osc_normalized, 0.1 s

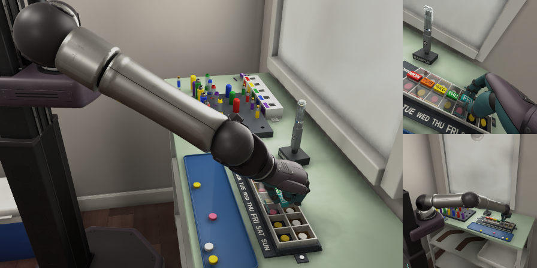R 621 -272 61, 6 23 -97, 97 22 11, 12, tips 14 33 125, 24 60 126, 6 60 125, -10 42 57, -22 42 52. Base. Camera 494 -868 571, -7 86 -51, 100 8 -1

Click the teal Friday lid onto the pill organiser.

[0.000, 0.000, 0.000, 0.000, 0.000, 0.000, 1.00, 0.000, 0.000, 0.000, 0.000, 0.000, 0.000, -0.002, 0.006, 0.000, 0.000, 0.000, 0.000, -0.002, -0.006, 0.007, 0.000, 0.000, 0.000]
